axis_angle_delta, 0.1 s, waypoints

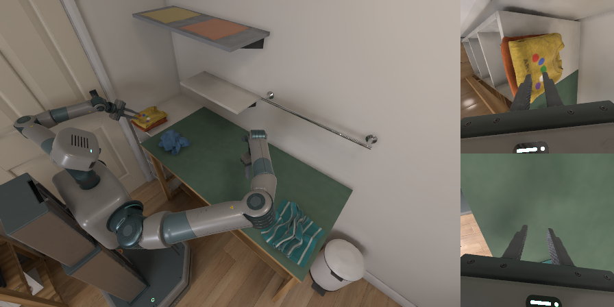R 637 -326 136, 0 0 -100, 94 -35 0, 45. L 515 602 113, 71 0 -71, 71 3 71, 25. Base. Camera 59 -665 995, 52 44 -73, 66 -75 2

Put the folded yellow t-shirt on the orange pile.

right position: 0.0 -0.1 0.0; rotation: 1.00 0.03 0.03 0.1
left position: -1.4 0.1 -1.0; rotation: 0.01 1.00 -0.08 6.6; gripper: 0.9
base: 0.0 0.0 0.0
